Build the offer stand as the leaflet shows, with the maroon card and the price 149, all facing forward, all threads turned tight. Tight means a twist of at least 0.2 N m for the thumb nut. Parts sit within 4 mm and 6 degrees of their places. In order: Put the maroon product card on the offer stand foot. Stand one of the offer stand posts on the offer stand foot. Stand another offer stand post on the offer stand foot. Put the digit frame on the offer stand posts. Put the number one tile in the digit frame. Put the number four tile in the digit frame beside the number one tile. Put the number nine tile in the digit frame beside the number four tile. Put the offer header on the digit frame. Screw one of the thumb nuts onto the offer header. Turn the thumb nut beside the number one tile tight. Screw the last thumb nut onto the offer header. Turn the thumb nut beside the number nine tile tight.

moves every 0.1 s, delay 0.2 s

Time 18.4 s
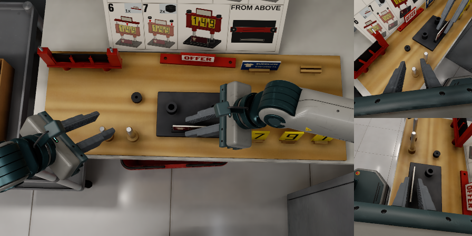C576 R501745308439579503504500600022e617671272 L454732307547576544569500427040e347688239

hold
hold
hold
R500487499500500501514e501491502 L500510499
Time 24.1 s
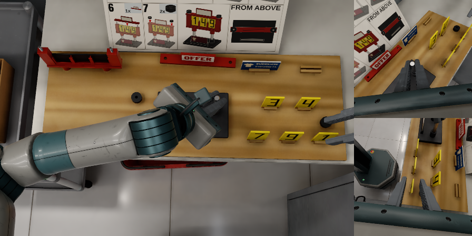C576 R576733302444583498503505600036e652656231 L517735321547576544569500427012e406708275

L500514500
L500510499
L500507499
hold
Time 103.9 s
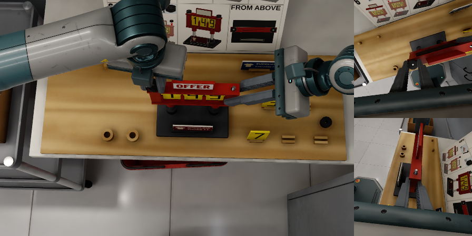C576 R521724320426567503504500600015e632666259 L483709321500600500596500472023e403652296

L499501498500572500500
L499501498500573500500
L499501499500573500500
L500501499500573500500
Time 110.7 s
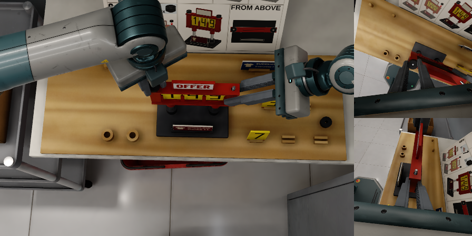C576 R521724320426567503504500600015e632666259 L483709321500600500592500540023e403653296

L499500499500571500500
L499500499500571500500
L499500499500571500500
L500500499500570500500
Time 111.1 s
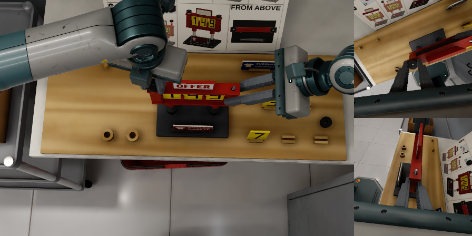C576 R521724320426567503504500600015e632666259 L483709321500600500593500464023e403652296

L500500499500570500500
L500500499500571500500
L500500499500571500500
L500500499500571500500
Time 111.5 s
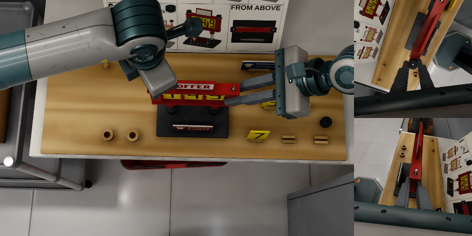C576 R521724320426567503504500600015e632666259 L483709321500600500531500405023e402651296

L500500498500571500500
L500500498500571500500
L500500498500571500500e502494501
L500500499500571500500
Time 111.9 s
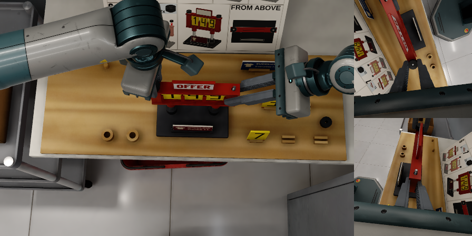C576 R521724320426567502503500600015e632666259 L483709321500600500455500411023e402650296

L500500499500571500500
L500500498500567500500
L500500498500549500500
L500500498500529500500
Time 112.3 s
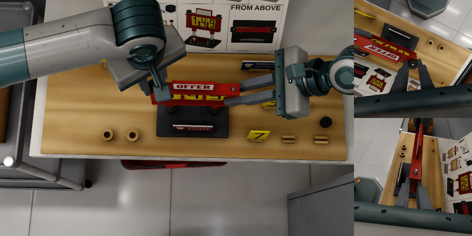C576 R521724319426567503504500600015e632666259 L483709321500600500409500458023e402649296

hold
hold
hold
hold
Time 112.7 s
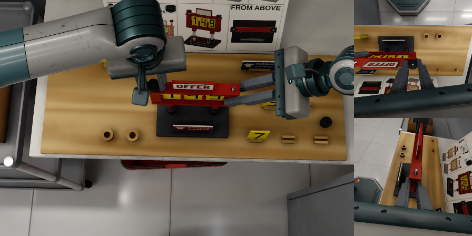C576 R521724319426567503504500600015e632666259 L483709321500600500401500489023e402648296

L499499498500501500513
R499499499500499500521
L499499498500500500500
hold
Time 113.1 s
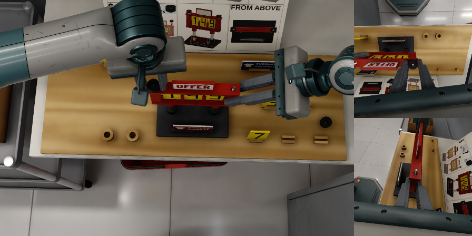C576 R521724320426567503504500600021e632666259 L483709321500600500400500490036e402648296

L499498498
hold
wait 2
R509490499500500500506 L499491497503499500500
R519481498 L497483492505497500500
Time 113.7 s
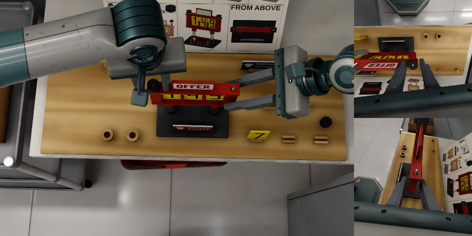C576 R521724320426567502503500600036e632666259 L483709321500600500401500490036e402648296

R526476497500498498500 L492479480502491499500
R528478495500495495500 L486480469496485499504
R529485495500491490500 L478486464491481498500
R531493495501487486500 L472492465488479497500
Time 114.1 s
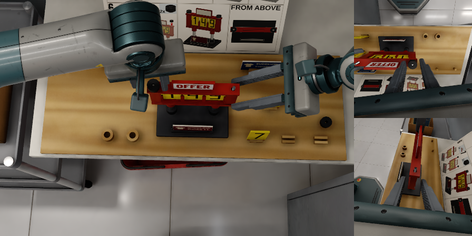C576 R526720319426567502503500600042e635664257 L482705319500600503401501487036e400646295

R535501494502484483500 L468498469487478495500
R540508492502482481500e495482509 L467503473487478495500
R543514491503482481500e496484507 L468506479487478494500
R545518491504482481500 L471508484488478493500
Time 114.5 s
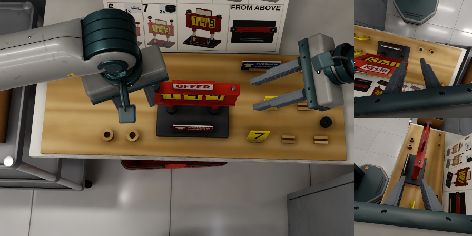C576 R536717318435576495491499600042e635659257 L475702308504600493406501465040e391646291

R546523492505483481500 L474511491488478493500
R546527493506483481500 L479512496488478492500
R545530493507482482500 L484513502489478491500
R544532494507482482500 L489513507490478490500
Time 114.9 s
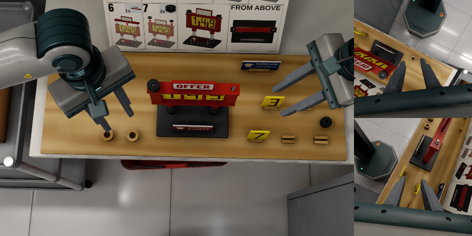C576 R552723315457589487469499595042e635654258 L464705303515597481420501441040e375652283

R542534494508482482500 L495513510490478490500
R541535494509483483500 L500513513491478490500
R539536495510483483500 L506511517492478489500
R538535495511483484500e504502495 L511510519493478488500
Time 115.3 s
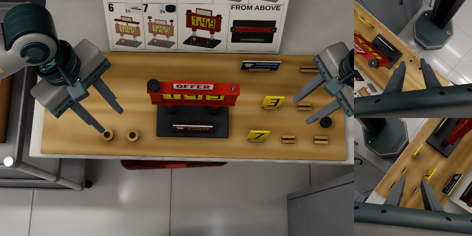C576 R564733314475596487453499588042e636654258 L461709305529593475434501425040e369657278

R532530496510485486500e504502495 L515509521494478487500
R526524497509487489500 L518508521494479487500
R517515498 L521506521495479487500
L522506520496478486500
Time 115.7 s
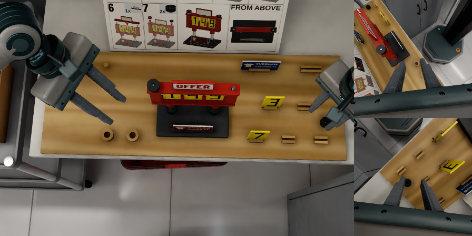C576 R577744312494600495437500578042e638655255 L464713310546586476454500411040e366663274

L522504519497478486500
L520503516498479486500
L516502512498481487500
L511501508499484489500e491510488
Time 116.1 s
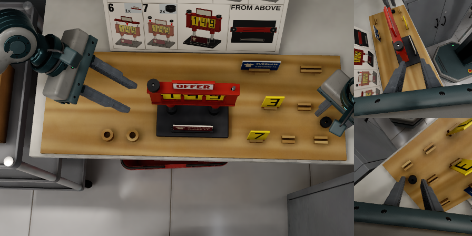C576 R581748312500600500432500573042e639656254 L472715318564575486480500402040e364671270

L506500504500489493500e493506491
L503499501500494496500
L501499500
hold
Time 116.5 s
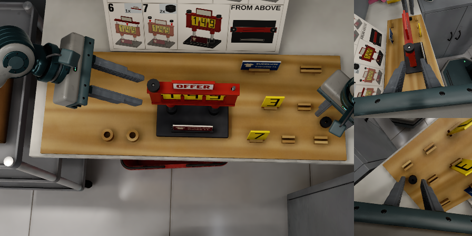C576 R581748312500600500432500573042e639656254 L476716321573568496495500400040e362673267

hold
hold
R500507498
R500515498
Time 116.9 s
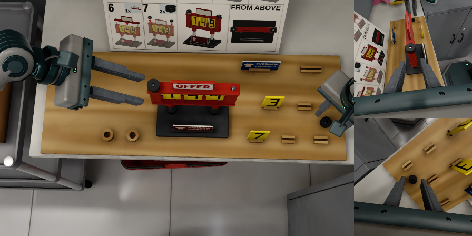C576 R581748312500600500432500573042e639656254 L476716321574567498497500400040e361674267

R500519498
R500516499
R500510499
R500505499501499500500
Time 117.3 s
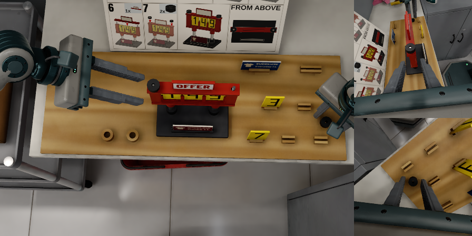C576 R581753312500600500432500573042e638659254 L476716321574567498497500400040e361674267

hold
R500499499501500499460
R499499499500500500460
R499499499500500500464
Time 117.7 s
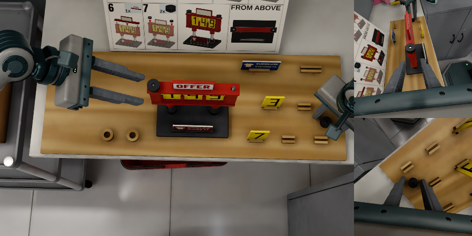C576 R581755312500600500431500573036e638659254 L476716321574567498497500400040e361674267

hold
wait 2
R498485499501500499500
R493470500502500498500
R483456502503500497500
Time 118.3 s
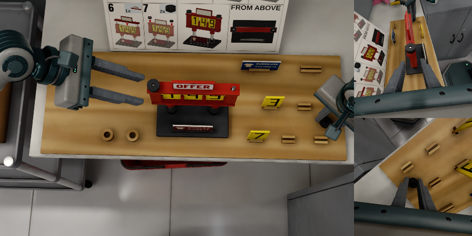C576 R581755312500600500431500573023e638659254 L476716321574567498497500400040e361674267

R472449503504500497500
R463444503504500497500
R458442503504500497500e480473526
R457440502503500498500
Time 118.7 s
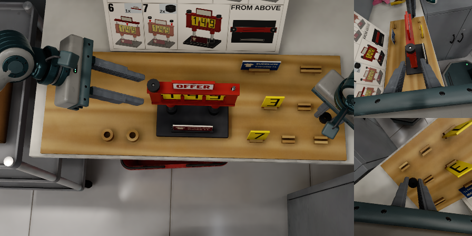C576 R577744313502600503431499573023e637655256 L476716321574567498497500400040e361674267

R456439502503500498500
R455440502
R453442502
R448448504501501501500
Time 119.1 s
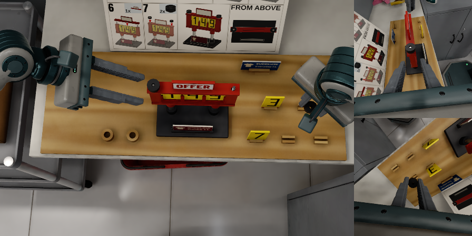C576 R563725314505600508431498573023e631646264 L476716321574567498497500400040e361674267

R442456505
R436469507500500502500
R432481507499500503500e447490535
R438493507499500504500e453496529
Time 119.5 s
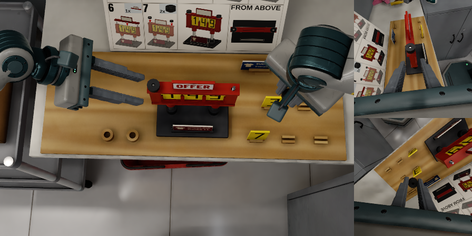C576 R545707316505599509432497573023e616637276 L476716321574567498497500400040e361674267

R448501506499500504500
R467504503
R483503501
hold
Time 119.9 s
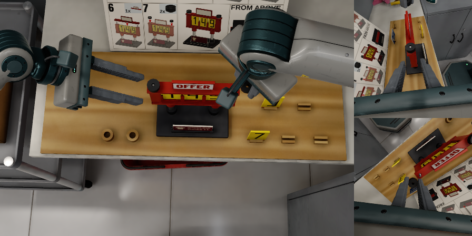C576 R525704319502600507432496573023e603636284 L476716321574567498497500400040e361674267

R499500499500500501500
hold
hold
hold
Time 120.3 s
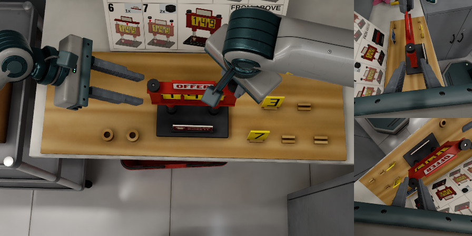C576 R523705319501600507432495573023e602636285 L476716321574567498497500400040e361674267

hold
R502499498
hold
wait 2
R501499499
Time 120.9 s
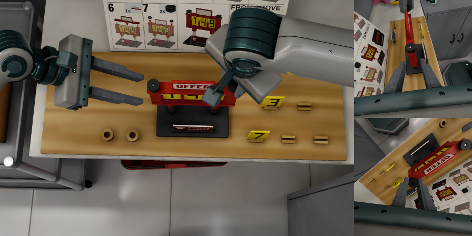C576 R523705319500600507432495573023e602636285 L476716321574567498497500400040e361674267

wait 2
R501500500 L507504498
R502502500 L513510498
R502503500 L518514498
R501504500499500501500 L520516498
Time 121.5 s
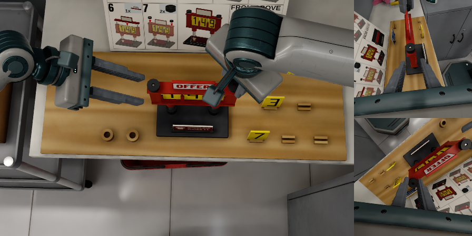C576 R523705319500600507432495573023e602637285 L477717321574567498497500400040e362675267

R501504499 L520516498
R501504499 L518514498
L513510499
hold
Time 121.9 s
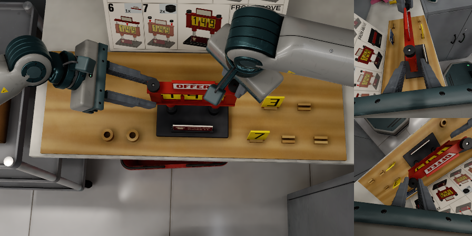C576 R523707320500600506432495573023e603637285 L483722321574567498497500400040e365677269

R500500498
hold
hold
hold
hold
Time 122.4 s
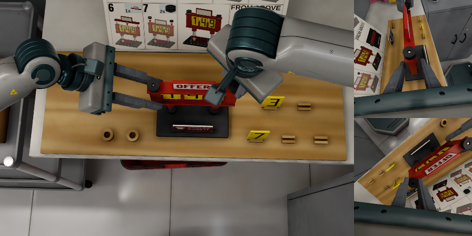C576 R523707319500600506432495573023e603638285 L485724321574567498497500400040e367679270

hold
hold
L501499499
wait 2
R501501499498500500500 L501498499500500500460
R500503499496500500500
R500504499495500500500
R500504499495503500500
R501503499497521500500
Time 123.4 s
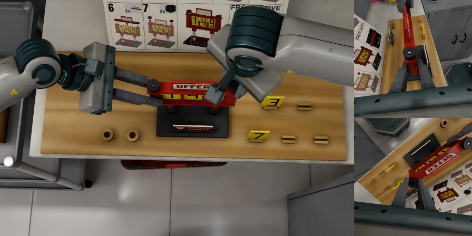C576 R523708319500600503432497573023e602639285 L485724321574567498497500400015e367679270

R501501499498542500500
R501501498499558500500
R501501499499566500500e498499501
R500501499499569500500
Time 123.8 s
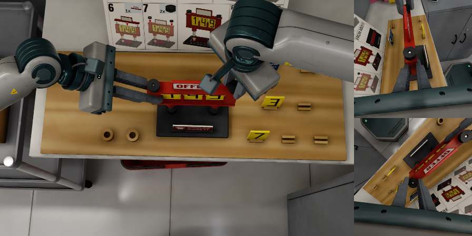C576 R523709320500600500447500585023e601639285 L485724321574567498497499400015e368679270

R500501499500570500500
R500501498500570500500
R501501498500570500500e497497501
R501501499500570500500
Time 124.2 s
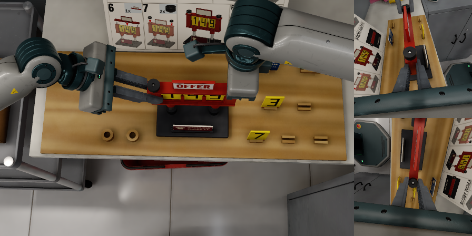C576 R523709320500600500527500596023e601638285 L485724321574567497497499400015e368679270

R501501499499570500500
R500501499499570500500 L500499499
R500501499500570500500
R500501498500570500500
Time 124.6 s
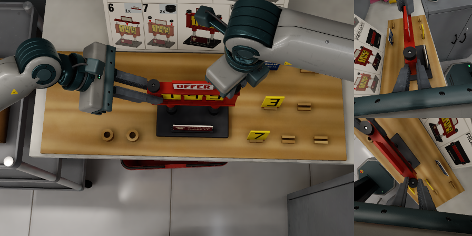C576 R523709320500600500581500559023e601637285 L485724321574567498497499400015e368679271

R500501498500570500500
R501501498500570500500e500498500
R501501499500570500500
R501501499500571500500
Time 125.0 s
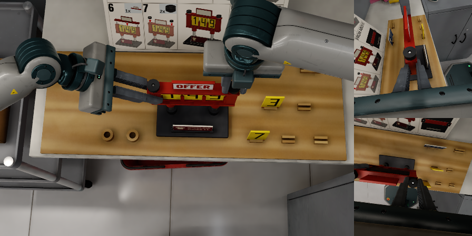C576 R523709320500600500597500476023e601637285 L485724321574567498497500400015e368679270

R501501499500571500500
R500501499500570500500e497497501
R500501499500567500500
R500501499500549500500
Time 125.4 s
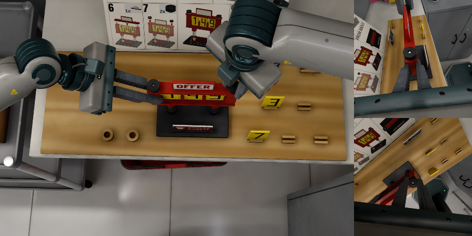C576 R523709320500600500553500415023e601635285 L485724321574567498497500400015e368679270

hold
R501501499
hold
hold
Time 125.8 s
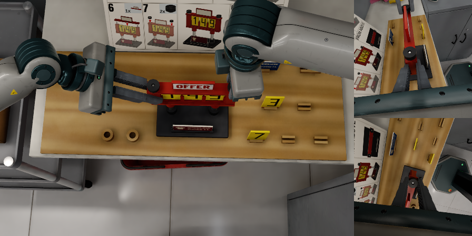C576 R523709320500600500505500400023e601634285 L485724321574567498497500400015e367679270

hold
R500500499500501500513
R500499499501497500500
R500498499501478500500
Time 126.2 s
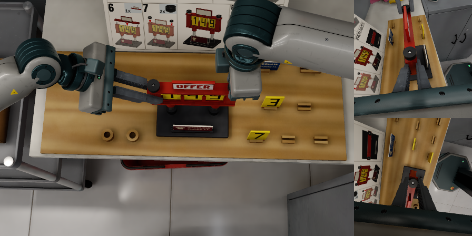C576 R523709320500600500503500400023e601634285 L485724321574567498497500400015e367679270

R500497498501457500500
R501498498500441500500
R501499499500433500500e499504501
R501499499500430500500
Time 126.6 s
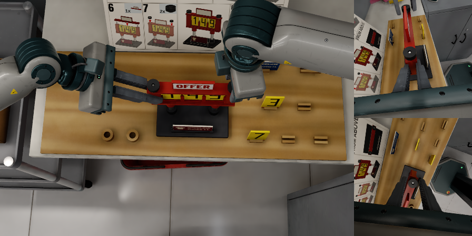C576 R523709320500600500522500402036e601635285 L485724321574567498497500400015e367679270

R501499499500429500500
R500499498500429500500
R500499499500429500500
R500499499500429500500e498501501
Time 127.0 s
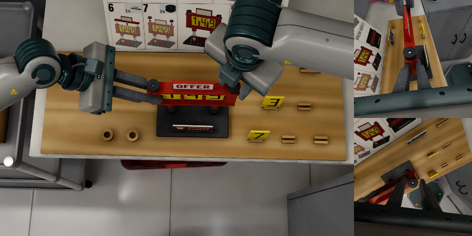C576 R523709320500600500583500444036e601636285 L485724321574567498497500400015e367679270

R500499499500429500500
R500499499500429500500
R500499498500429500500
R501499498500429500500
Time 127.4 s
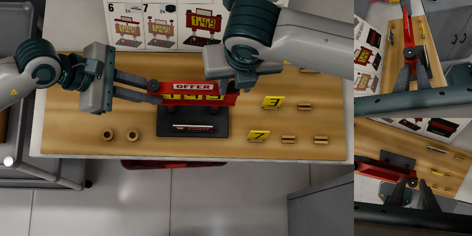C576 R523709320500600500598500519036e601636285 L485724321574567498497500400015e367679270

R501499499500429500500
R501499499500429500500
R501500499500429500500e498502501
R500500499500429500500
